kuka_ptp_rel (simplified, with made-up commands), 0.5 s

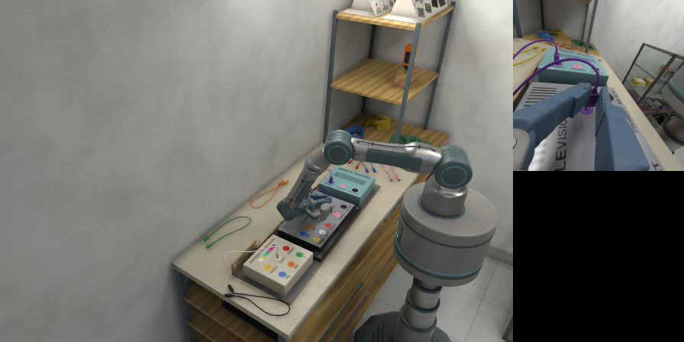R joints -4 79 77 -47 92 -17, 479 -152 110, -59 -77 -24, -80 61 0, 13. Torso joints 337. Base. Camera 315 1462 1325, 25 -80 -55, -96 -29 -2

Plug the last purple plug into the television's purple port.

PTP_REL {A1 -0.03, A2 0.22, A3 -0.18, A4 0.03, A5 -0.01, A6 0.02}
GRIP(0.0)
